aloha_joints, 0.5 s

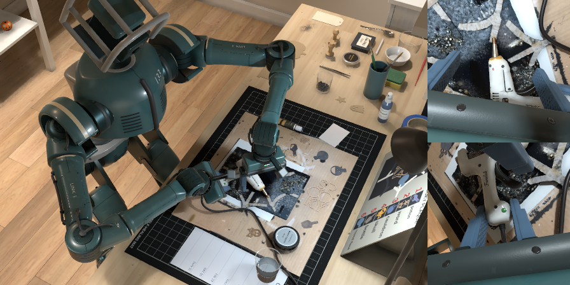R joints 76 36 -84 115 -88 50 15, 378 39 64, -4 70 -72, 84 -36 -40, 32. L joints 95 32 -96 98 -86 87 34, 465 112 66, 0 1 -100, -53 -85 -1, 102. Torso joints 253. Base. Camera 999 -739 1345, -43 51 -74, 77 64 0
[1.665, 0.551, -1.673, 1.707, -1.508, 1.518, 0.589, 0.93, 1.324, 0.629, -1.474, 2.008, -1.537, 0.871, 0.264, 0.29, 0.253, 0.000, 0.000, 0.000]

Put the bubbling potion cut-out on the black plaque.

[1.703, 0.790, -1.634, 1.799, -1.480, 1.595, 0.239, 0.36, 1.369, 0.631, -1.435, 2.022, -1.491, 0.910, 0.286, 0.00, 0.253, 0.000, 0.000, 0.000]
